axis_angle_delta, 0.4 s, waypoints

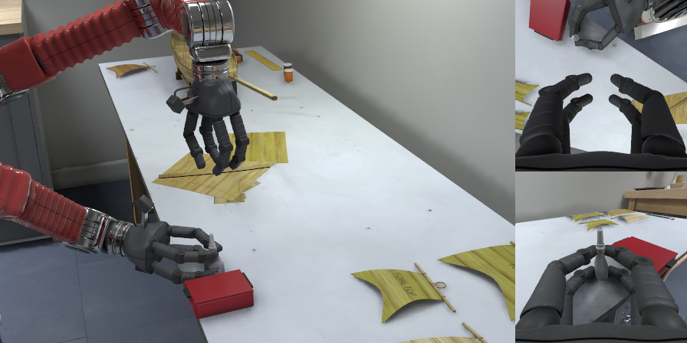R 647 120 30, 97 21 -14, 21 -98 0, 3, tips 19 -10 146, 18 9 146, -18 15 146, -18 -16 146. L 616 206 171, 0 0 -100, -95 31 0, 26, tips 18 21 146, 18 -21 147, -18 -21 147, -18 21 147. Camera 1254 -775 633, -46 80 -38, 88 48 -4

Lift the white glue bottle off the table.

right position: -1.9 3.1 4.9; rotation: 0.23 -0.67 -0.71 0.3; gripper: 0.0; thumb: 0.0 2.1 -1.1; index: 0.0 -3.0 -1.7; middle: 0.0 -3.1 -1.6; ring: 0.0 3.1 -1.7
left position: 0.0 0.0 0.0; gripper: 2.6; thumb: 0.0 0.0 0.0; index: 0.0 0.0 0.0; middle: 0.0 0.0 0.0; ring: 0.0 0.0 0.0
